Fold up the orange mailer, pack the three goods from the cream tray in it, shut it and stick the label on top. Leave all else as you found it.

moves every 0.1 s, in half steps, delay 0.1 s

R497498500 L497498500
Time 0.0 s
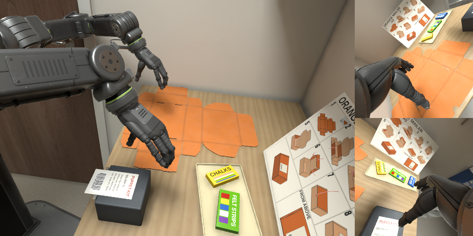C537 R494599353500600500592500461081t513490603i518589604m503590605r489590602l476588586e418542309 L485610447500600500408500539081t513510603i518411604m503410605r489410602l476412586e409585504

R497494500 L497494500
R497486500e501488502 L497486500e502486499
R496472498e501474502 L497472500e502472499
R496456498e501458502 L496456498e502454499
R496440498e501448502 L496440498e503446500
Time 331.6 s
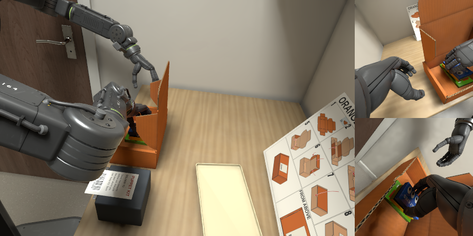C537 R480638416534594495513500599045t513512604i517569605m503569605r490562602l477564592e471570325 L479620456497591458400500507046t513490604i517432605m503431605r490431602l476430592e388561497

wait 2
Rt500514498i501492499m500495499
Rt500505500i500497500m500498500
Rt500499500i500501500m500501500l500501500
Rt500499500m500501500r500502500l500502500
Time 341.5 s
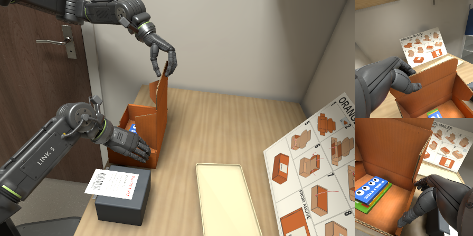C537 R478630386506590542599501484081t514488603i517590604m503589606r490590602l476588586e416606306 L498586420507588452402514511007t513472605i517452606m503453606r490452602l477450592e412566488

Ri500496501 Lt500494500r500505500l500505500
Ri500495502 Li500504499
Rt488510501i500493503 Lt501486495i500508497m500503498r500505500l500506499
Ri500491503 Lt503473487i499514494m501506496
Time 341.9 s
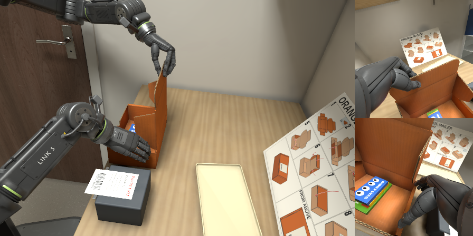C537 R478630386506590542599501484081t513488602i517589603m503589606r490590602l476588586e416606306 L498586420507588452402514511000t513469606i518457606m503457606r489457603l476456592e412566488

Rt489511502i500490503 Lt505465479i498520490m501509494r501506497
Rt488511501i500489502 L500498497r502507496l502502499
Rt487512501i500489502 Lt505466480i500520490m501510495r502508496
Rt488512501 Lr501506497
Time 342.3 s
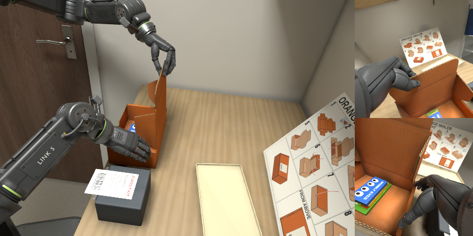C537 R478630386506590542599501484081t512488602i518587605m503589606r490590602l476588586e416606306 L498586420507588452402514511000t513467604i517457606m504458605r490458603l476459592e412566488

Rt489513502i499489503
Rt490513502i499489503 Ll501501500
Ri499490502
Rt491513502
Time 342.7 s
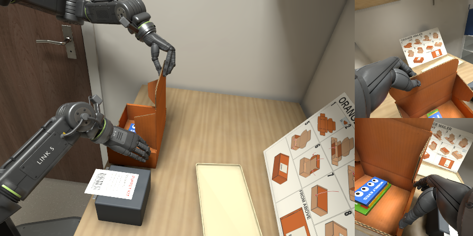C537 R478630386506590542599501484081t511488603i518585606m503589606r490590602l476588586e415606306 L498586420507588452402514511000t514467605i517458606m507458605r489459603l477459592e412566488

hold
Rt492513502i498491501
Ri498491502 Lm497510494r502507497l501502499
hold
Rt493514503i498490502 L502500499
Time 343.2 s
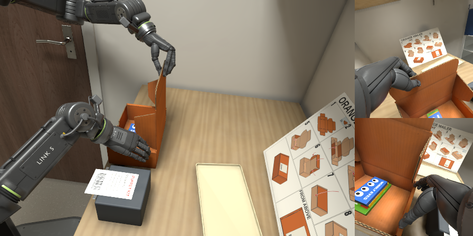C537 R478630386506590542599501484081t511488603i518585605m503589606r490590602l476588586e416606305 L498586420507588452402514511000t514467605i517458606m507458605r490459603l477459592e412566488

Ri498491502
hold
Rt494514503 L500500497
hold
Rt494514503
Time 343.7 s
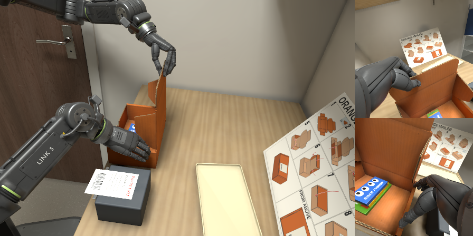C537 R478630386506590542599500484081t511489603i518585606m503589606r490590602l476588586e416606305 L498586420507588452402514511000t514467605i517458606m507458605r490459603l477459592e412566488

hold
Rt495514503i498492501 L500500497499498498500i498519491m498511494r501507496
L496500498498498486500
Ri498493501 L490502498496498470500m499510495
L484504500495498457500m501505498
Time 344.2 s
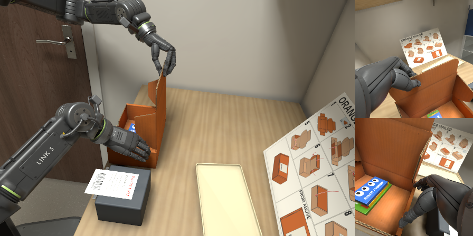C537 R478630386506590542599500484081t512489603i518585605m503589606r490590602l476588586e416606305 L498586420510587452402518511000t514468605i518458605m502459605r490460603l477459592e410567488

Rt495515502 L482504500494498453500
Ri497492501 L480506498495500450500
Rt495515502 L480508498493500448500
Ri498491502 L479510500493500448500
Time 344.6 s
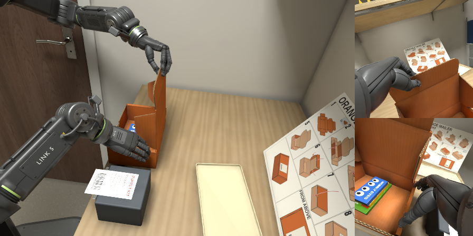C537 R477630386506590542599501485081t512489603i518585605m503589606r490590602l476588586e416606305 L496586421532580450410542510000t514467605i518457606m502459605r490460602l477459592e400571489

Ri498490503 L477512498493500448500
Rt496515503i498490502 L477514498493500448500
Ri498491502 L479516497493500448500
Ri498492501 L480520498495498447500
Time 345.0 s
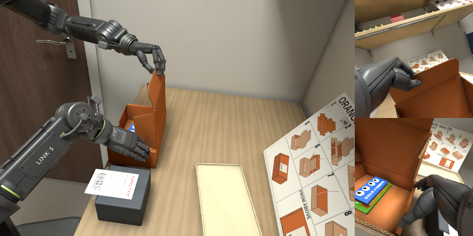C537 R477630386506590542599501485081t512490603i517584606m503589606r490590602l476588586e416606305 L493587421552567447425565509000t514467605i518457606m502459605r490460602l477460591e389579486

Ri498493501 L480522498495498447500
Rt496514503i499494501 L480526498493498448500t503466480m502506497r501505497
L480530498493498448500
L480534498493498448500
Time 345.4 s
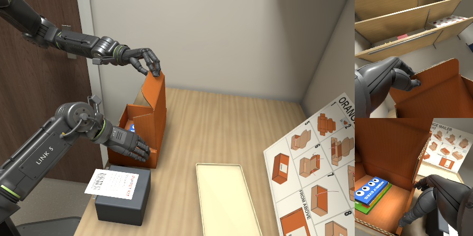C537 R477630386506590542599501485081t513490603i517584606m503589606r490590602l476588586e416605305 L490589421568549445445584507000t514467605i518457606m503458606r490460602l477459592e381589478

Ri499494501 L480538498493498448500t502466480m500508495r500505497l500501500
L483546498493498448500
Rt495512502 L486554499492498450500
L494562499492498450500t503467481m502508495r502508496l501503499
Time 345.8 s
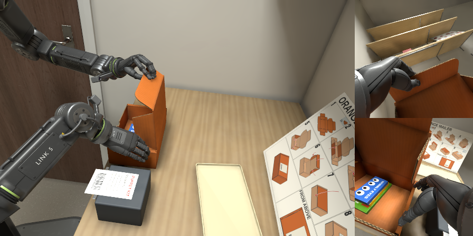C537 R477630386506590542599501485081t513491604i517584606m503589606r490590602l476588586e416605305 L486593422579526444471596504000t513466604i518457606m502457606r489458603l476458592e377596468

L502564499493500454500
Rt494511502 L506552498496500467500
Lt504466480i498517491m500510494
Rt494510502i500494501
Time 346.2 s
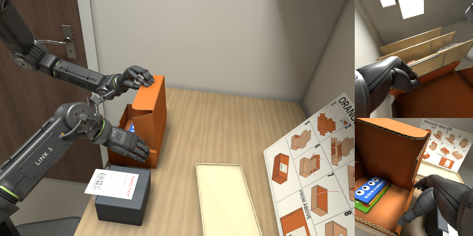C537 R477630385506590542599501484081t514491604i517583606m503589606r490590602l476588586e416605305 L485599422583504444497600502000t512467605i518458605m505456606r490455604l477457593e382600461

Rt493510502
hold
Rt493509501
Ri500494501 L507508499499502514500t502482492i499509496m500506497r501506497l501503499
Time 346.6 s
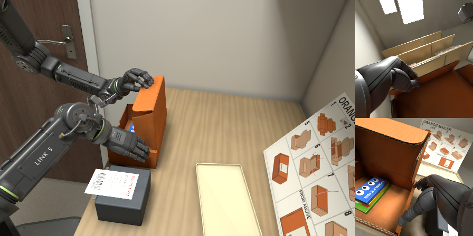C537 R477630385506590542599500484081t514491604i517583606m503589606r490590602l476588586e416606305 L485600421583501445500600502000t512467604i517458605m503455606r490455604l476456593e382600460

Rt492508501i500493501 L506494498499502530500t501500500i500501500m500501500r500501500l501500500
L504480499502502543500t500501500i500499500m500499500r500499500l500499500
Rt492508501i500493501 L504470499503500550500t500501500i500499500m500498500r500499500l501499500
Ri500492502 L504464499504500551500t500501499i500496500m500498499r500498499l500498500
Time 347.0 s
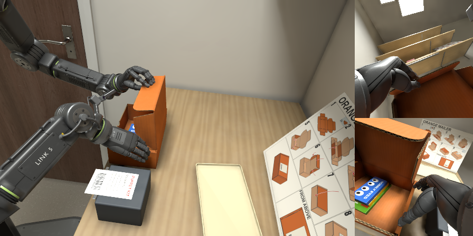C537 R477630385507590542599500484081t513490603i517582606m503589606r490590602l476588586e415606305 L486598422582516444483598503002t511470605i517457606m503454606r489453604l476455593e378598465

Ri500492502 L506462498504500551500t500502500i500496500m500497500r500497500l500496500
L506462498504500551500t501508500i500488500m501492500r501493499l500490499
Ri500494501 L506462498505500550500t501512500i501481497m501488500r501489499l500484499
Rt492509501i500495500 L497458500505500550500t501516500i501475495m501486500r500485499l500486499
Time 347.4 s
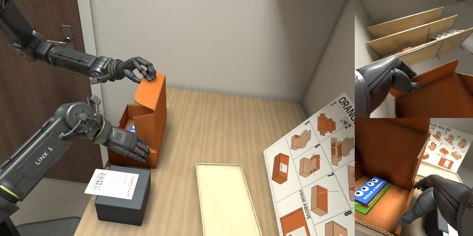C537 R477630385507590542599500484081t513489603i517581607m503589606r490590602l476588586e415606305 L486592421574539445456590505016t512476605i517447606m503446606r490447603l477446593e376592473

Ri500496500 L484448503505500550500t500517500i501479498m500485500r500484500l499485500
Ri501497500 L479444500508502550500t500518500i500484501m500485500r499482500l499482498
L481444493511502548500t500518500i500487502m500483500r500485501l500481496
Ri501496501 L497450481516504547500t500514499m500484499r500485499l501486496
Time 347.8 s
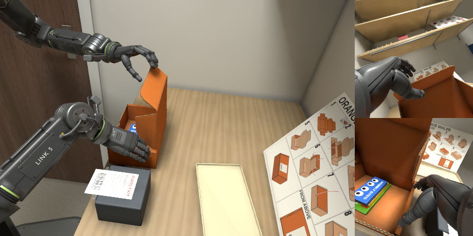C537 R477630385507590542599500484081t513490603i517582606m503589606r490590602l476588586e415606305 L483585421560560447434574508058t512496605i518423605m504428606r490426603l476424591e378582484

Rt492509501 L517460470523506543500i500494500
Ri501495501 L535468461527510542500
L544474456532512541500t500501500
Ri501494501 L548478455532512541500e637450495
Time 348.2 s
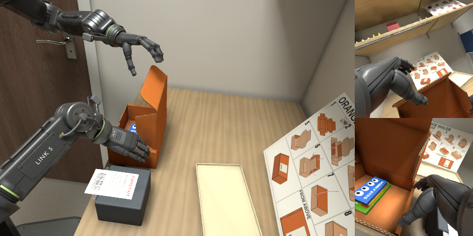C537 R477630385507590542599500483081t513490603i517582606m503589606r490590602l476588586e415606305 L486580416542578454419555519075t512505604i518417605m504417605r490417602l477417588e394573490

Rt491509501 L548480457529512541500e632454481
L546488467524510545500
Rt491509501 L543500477517506546500
L541512487513504549500
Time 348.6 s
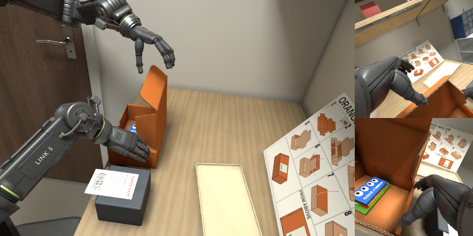C537 R477630385507590542599500483081t513489603i517581606m503589606r490590602l476588586e415605306 L493578411519591464410531530075t512504604i518417605m504417605r490417602l477417588e414566486

Rt491508501 L540518492508502550500
L540520495507500552500
L540522495507500552500
R498516501 L533518496505500543500e560470466
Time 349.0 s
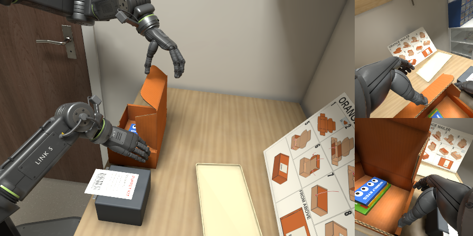C537 R478630385507590542599500483081t513489603i517581606m503589606r490590602l476588586e415605306 L498581410493594467405503531075t512504604i518417605m504417605r490417602l477417588e426563480

Rt491508500
L510504499
Rt490507500 L503502500
Rt490507500
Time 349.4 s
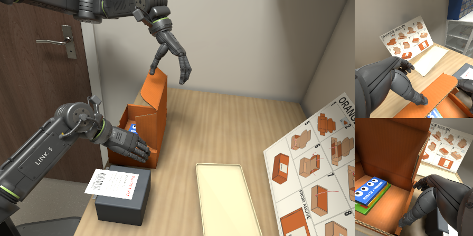C537 R477630385507590542599500483081t512490603i517581606m503589606r490590602l476588586e415606305 L501583409481593468405492531075t512504604i518417605m504417605r490417602l477417588e431560477

Rt492506500
Rt493505500
Rt494505500
Rt495505500 L501502502
Rt496505500 L503502503
Rt497504500
Rt498504500
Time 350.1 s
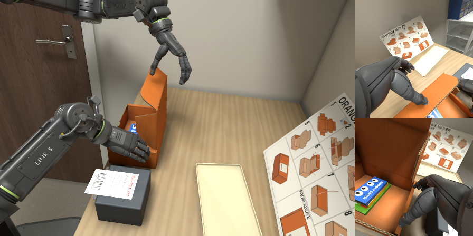C537 R477630385508590542599499484081t513490602i518581606m503589606r490590602l476588586e415606305 L501583410482593468405492531075t512504604i518417605m504417605r490417602l477417588e431560477

hold
Rt501504500
Rt501504501
Rt498504501i500494501
hold
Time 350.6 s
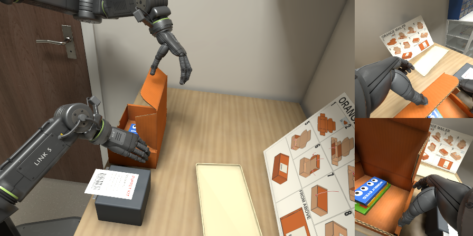C537 R477630385508590542599498484081t514489601i518581606m503589606r490590602l476588586e415606305 L501583410482593468405492531075t512504604i518417605m504417605r490417602l477417588e431560477

Rt500504501
Rt497504501
L498504501
Rt498504501i499494501 L491514502
Rt496504501 L486524502
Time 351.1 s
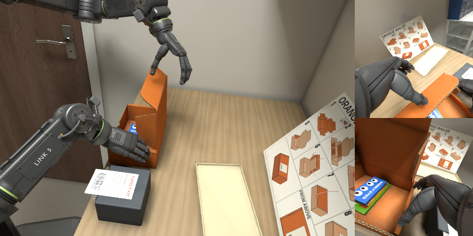C537 R477630385509590542599498484081t514490602i518581606m503589606r490590602l476588586e415606305 L501583410482593468405492531075t512504604i518417605m504417605r490417602l477417588e431560477

L481530503
Rt497504501 L476532502
L463532505
Rt499504501 L451530507
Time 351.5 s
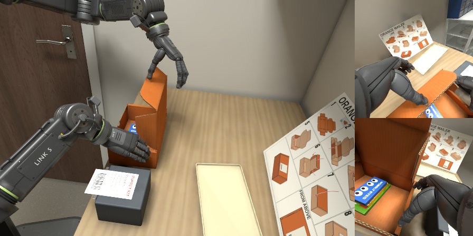C537 R478630385508590542599498484081t513490602i518581606m503589606r490590602l476588586e415606305 L498588410482593468405492531075t512504604i518417605m504417605r490417602l477417588e427563479

Rt497504500 L444530508
L441530508
L443534506
Rt500504501 L444538508t500501500
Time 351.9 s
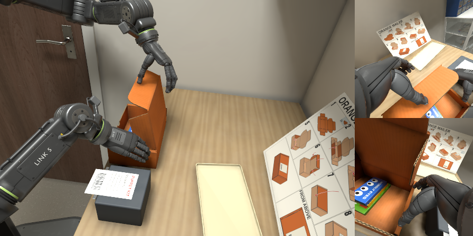C537 R477630385508590542599498484081t514490602i518581606m503589606r490590602l476588586e415606305 L489592411482593469405492531074t513504604i518417605m504417605r490417602l477417588e420565483

Ri499494501 L447540505
Rt498504501 L451542504
L459542503
Rt496504501 L465542505
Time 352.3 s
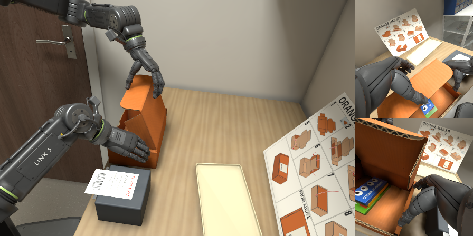C537 R477630385508590542599498484081t514490602i518581606m503589606r490590602l476588586e415606305 L481598412482593469405492531075t513504605i518417605m504417605r490417602l477417588e414567486

Rt500503501 L470542504
L473542505
Rt500503501 L476544502500500497500
L478544502499500493500
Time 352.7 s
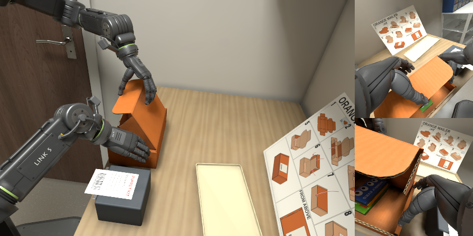C537 R477630385509590542599498484081t514490602i518581606m503589606r490590602l476588586e415606305 L476605413482593469405492531075t513505604i518417605m504417605r490417602l477417588e409569487

Ri498494501 L481546503498500488500
L484548503497500484500
Rt496504501 L490550501497500474500
L494544499496500470500
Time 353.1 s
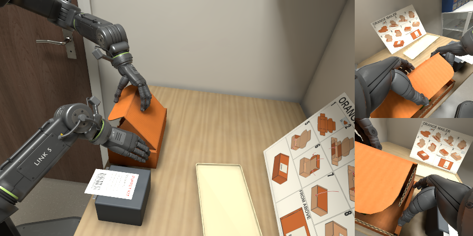C537 R477630385508590542599498484081t514490602i518582606m503589606r490590602l476588586e415606305 L473612413488594468405498531077t514506604i518417605m504417605r490417602l477417588e403572488

Ri498493501 L497530500498500476500t498497501
hold
Lt497495501
hold
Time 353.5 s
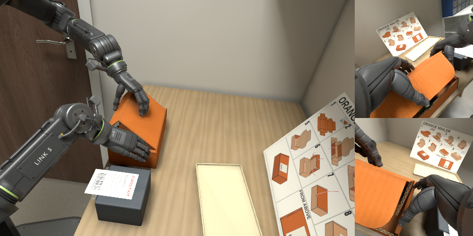C537 R477630386508590542599498484081t514491602i517582606m503589606r490590602l476588586e415606305 L473616413499594467405510531078t514507604i518417605m504417605r490417602l477417588e399574488

Rt500503500 Lt497495501
Rt498503500 Lt497495501
Rt496504500i499493501 L503502500t497494501
Rt498504501 L507508499500500497500
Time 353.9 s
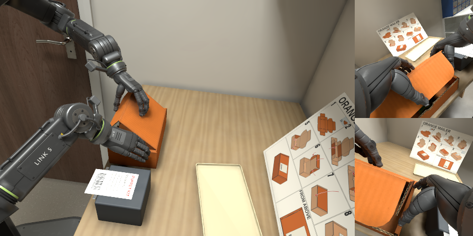C537 R477630386508590542599498484081t514490602i517582606m503589606r490590602l476588586e415606305 L473617413499594467405510531076t513506604i518417605m504416605r490417602l477417588e399574488

Rt496504501 L510516499499500496500
Rt498504501 L514522498
Rt496504501 L519524497499500496500
Rt498503501 L522524498t497495500m500501501
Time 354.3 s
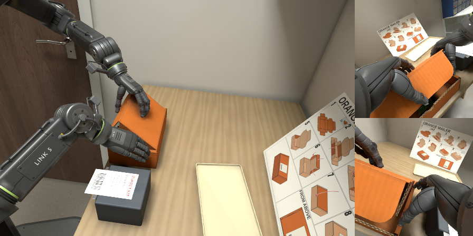C537 R477630385508590542599498484081t514490602i517582606m503589606r490590602l476588586e415606305 L474618413501594466406512531075t513505605i518417605m504416605r490417602l477417588e399575487

Rt496504501 L523522496500500500500
Rt498503501 L519522497499500496500
Rt496504500 L510522499499500490500
Rt497503500 L504520499m499501500
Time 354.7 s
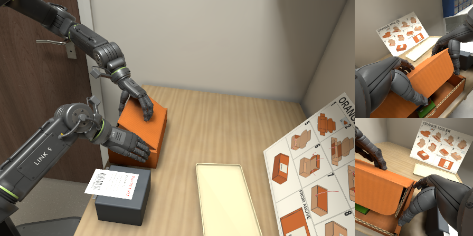C537 R477630385508590542599498484081t514490602i517582606m503589606r490590602l476588586e415606305 L477622412502594466406513531075t512505604i518417605m504417605r490417602l477417588e400577486

Ri499494501 Lt498494501
Rt496504501 L503508500
Ri499492502 L504504499499500498500
Lt498492502
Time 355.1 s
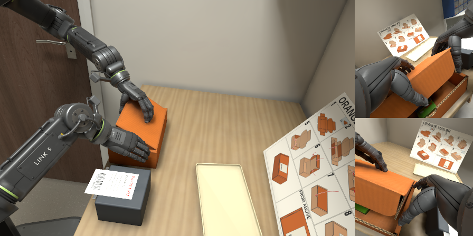C537 R477630385508590542599499484081t514491602i517582606m503589606r490590602l476588586e415606305 L477623412506594466406517531077t512506604i518417605m503416605r490417602l477417588e399578485

Ri499493501
Rt498503500i499494500
Rt496503500i499495500 Lm500502501
Rt497503501i499496501 L500508500500500497500t498492501
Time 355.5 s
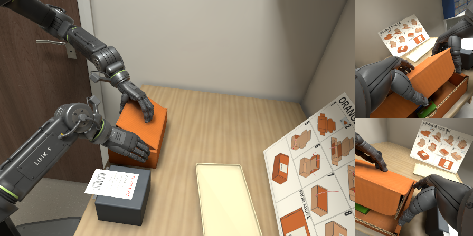C537 R477630385508590542599499484081t514491602i518582606m503589606r490590602l476588586e415606305 L477623412506594466406517531076t512506604i518417605m503416605r490416602l477417588e398578485

Rt497503501i499493502 L496514501498500488500t498491501
L490520501499500480500m500503500
Rt497503500i499495501 L486522502498502476500
Rt500503500i499496500 L478520502499502477500t499492502
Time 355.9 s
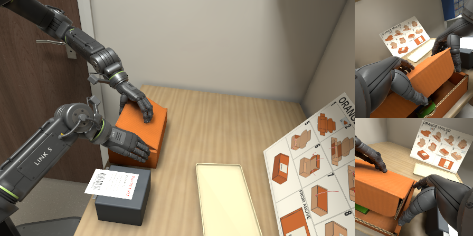C537 R477630385508590542599499484081t514491603i518581607m503589606r490590602l476588586e415606305 L476625413512593465408524530076t512504604i518417605m503415606r490416602l477417588e394579485

Rt496503500i499497500 L471510503i500500501
Rt497503501i498498500 L466500500502502496500m500505500
Rt499503501 L462494492506504510500t499495501i500502501m500506500r499501501
Rt496503501 L461494491510504518500t500498500i500505501m500504500r500503501l500503501
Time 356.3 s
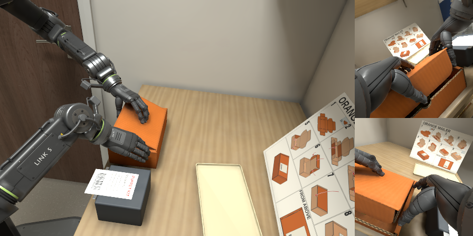C537 R477630385508590542599499484081t514490602i517582606m503589606r490590602l476588586e415606305 L472626413519592465410531531075t512501606i518414605m503414605r490415601l477417588e389580485

Rt500503500 L460498492508504519500t501496501i500506501e506482513
Rt497503500 L461502496507502518500m501502501r500501500l500503501e500482513
Rt500503500 L462506498503502516500t501498500i500504501r500501500
Rt498503501 L463510500502500514500r500501500l499497499
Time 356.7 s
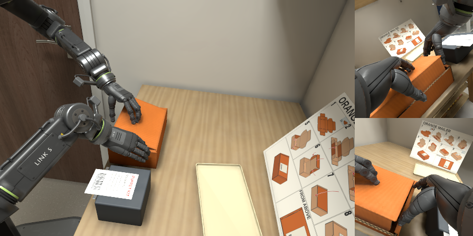C537 R477630386508590542599499484081t514490602i517582606m503589606r490590602l476588586e415605305 L466625412510595469408521534068t512497606i518419606m503414605r489416602l477420589e389577487

Rt497503501 L466516500500500513500t500498500i500503501m500504501r500502500
L469520500501500510500t500497500i500503500m500504500l500497499
L473526499t500496500i500503500
L479526500501500504500t500495500i500503500m500504500
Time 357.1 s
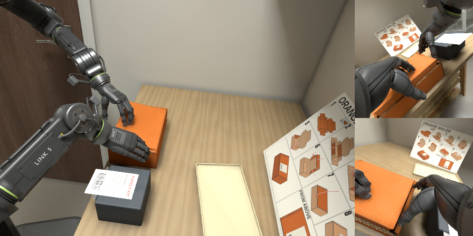C537 R477630386508590542599499484081t514491602i517582606m503589606r490590602l476588586e415605305 L460627412504595469407515534063t513495606i518423607m504415605r489417602l476417588e387577488

Lt500511498i500494499m500501500r500499500
Rt497503500
Rt496503500 Lm499501500
Rt497503500
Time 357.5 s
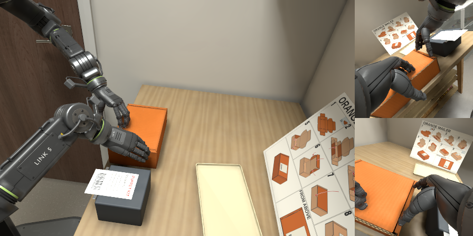C537 R477630386508590542599499484081t514491602i517582606m503589606r490590602l476588586e415605305 L458630412503595470407514534072t513502605i518418606m504416605r489416602l477417588e385577488

Rt498503500i499497500 Lr500501501
Rt497503501
Rt498503501
Rt496503501i499497501
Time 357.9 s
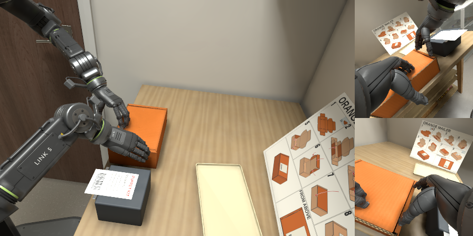C537 R477630386508590542599499484081t514490602i517582605m503589606r490590602l476588586e415605305 L458630412503595470407514534075t513505604i518417606m503417605r489416602l477417588e385577488

Rt498503501i499496501
Rt498503500
R501506502t498504502i500493501m500496499r500494500l500497502 L502494499t500495500i500504500m500505500r500504500l500503502
R500484503t498509502i500490500m500490499r500489500l500493504 L500476500t500490500i500509500m500510500r500509500l500508503
R501462504t499514502i500489500m500489500r500487500l501491504e518500506 L500458500t500488500i500511500m501512500r500511500l500510503
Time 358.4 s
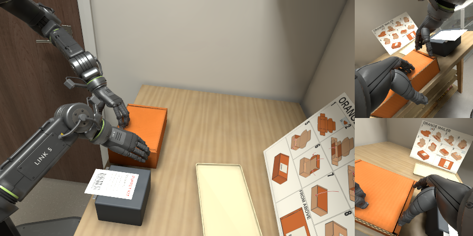C537 R477630386507591542599499484079t513491603i518580606m503585605r490585602l476585587e415605305 L458629412503595470407514534066t513500605i518421606m503422605r489420603l477420590e385577488

R499440506t499510501m500487500r500487500l501490504e517502514 L498444501t500489500i500510500m500512500r500511500l500508502
R497434500499498496500t500510500i500491499m500487500r500487500l501491503e500504518 L496438498t500488500i500510500m500512500r500511500l500510501
R494446490499496483500t500508500i500491500m500488500r500487500l500491501e471506512 L496436498t500489500i500511500m500512500r500511500l500513500
R489462481496496470500t500511500i500496500r500495500e442506499 L495444497t500489500i500511500m500505500r500511500
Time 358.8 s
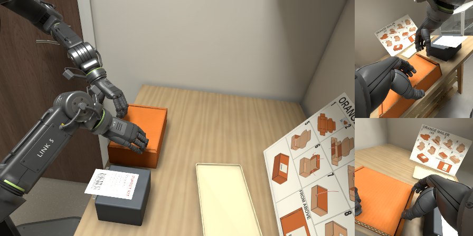C537 R478621386509591541599497485049t512506604i518566605m503569605r490569602l477573592e416606308 L458620412503595470407514534038t513486605i518434606m503437605r489434603l477433592e386574490

R487478472494494458500t500506500i500497500m500495500r500495500l500496500e422504485 L497462497t500497500i500506500m500505500r500506500l500504500
R486484468493494454500t500504500m500496500l500495500e422498469 Lt500497500i500504500r500505499l500502500
R486488465492494450500t500504500l500496500 L499492498t500496499i500504499
R486488465493494448500t500504500i500497500m500499500 Lt500499500i500501500l500501500
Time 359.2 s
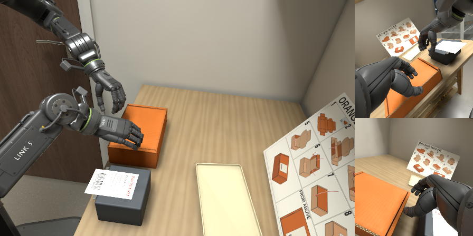C537 R477617381528588539596474488038t513513605i517564605m503563605r490564602l477566592e404606304 L457616412503595470407514534027t513481605i518442606m503441605r489441602l477439592e387572491

R487490466493492448500t500501500i500499500 Lt500499500l500501500
R487492466493492448500t500501500 Li500499500
R487492466493492448500i500501500
R485492466493492448500e463476453
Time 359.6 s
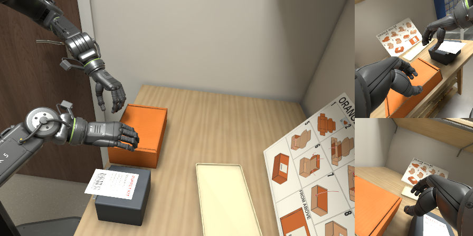C537 R476615376550578537585448493036t513515605i517563605m503563605r490564602l477565591e397603296 L458615412503595470407514534025t513480605i518442605m503441605r489442602l477440592e387572491

R485492466492492447500e469476453
R485492466490492448500
R486494468492492450500
R487494472494492455500
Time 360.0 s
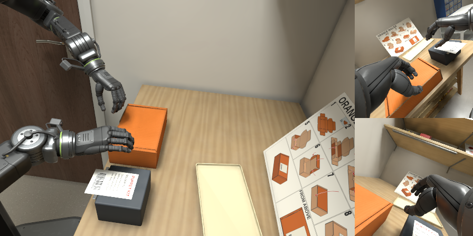C537 R475613371569563536568427499036t513515605i518563605m503564605r490564602l477565591e393599289 L458615412503595470407514534025t513480605i518442605m503441605r489442602l477440592e387572491

R490498479496494470500
R494498490499496483500
hold
hold
